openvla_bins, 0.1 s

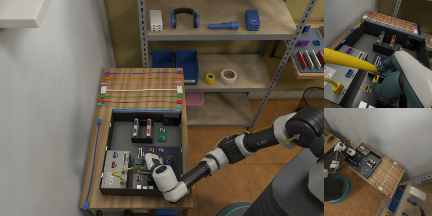R -87 261 1164, -44 52 73, 2 -81 59, 6, tips 15 32 124, 16 60 125, 7 45 63, -11 42 56, -22 42 51. Base. Camera 1215, 0 -59 -81

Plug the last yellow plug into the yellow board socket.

128 130 131 128 127 129 0 128 128 128 128 128 128 128 128 128 128 128 128 128 128 128 128 128 128
